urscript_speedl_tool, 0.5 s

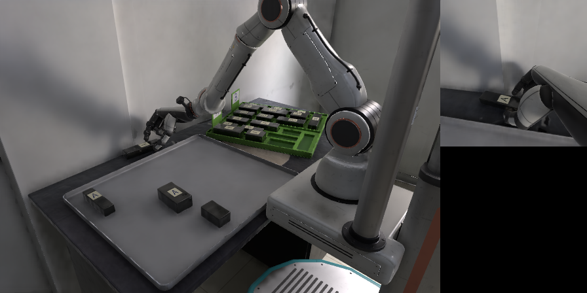R -267 535 1069, -53 80 -28, -63 -15 76, 32, tips 21 29 176, 22 104 178, 9 62 105, -14 57 94, -30 55 85. Camera 573, 0 46 89, 100 0 0

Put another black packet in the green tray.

speedl(in_tool([-0.009, -0.003, 0.014, 0.00, 0.00, 0.00]), a=5)
rq_move(195)
set_thumb([0.000, 0.000, 0.000])
set_index([0.000, 0.000, 0.000])
set_middle([0.000, 0.000, 0.000])
set_ring([0.000, 0.000, 0.000])
set_little([0.000, 0.000, 0.000])
